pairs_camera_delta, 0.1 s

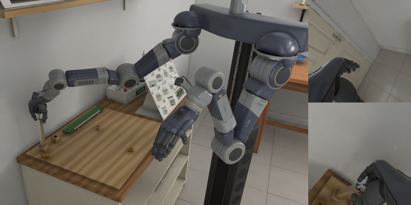R -511 75 1268, -5 90 44, -92 -22 33, 17, tips 15 25 124, 15 70 126, 7 44 74, -10 40 66, -21 39 60. L 51 137 874, -5 89 45, 81 -23 54, 96, tips 15 12 123, 21 -106 124, 4 -106 125, -13 -107 122, -28 -104 102. Base. Camera 835, 5 -89 -45

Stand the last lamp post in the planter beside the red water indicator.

R: position x=-1 y=+5 z=+2 rotation rx=+0.0 ry=+0.0 rz=+0.1 grip=-1 thumb thumb_x=+0 thumb_y=+0 thumb_z=+0 index index_x=+0 index_y=+0 index_z=+0 middle middle_x=+0 middle_y=+0 middle_z=+0 ring ring_x=+0 ring_y=+0 ring_z=+0 little little_x=+0 little_y=+0 little_z=-1 | L: position x=+0 y=+0 z=+0 | base forward=+0 left=+0 turn_left=+0.0
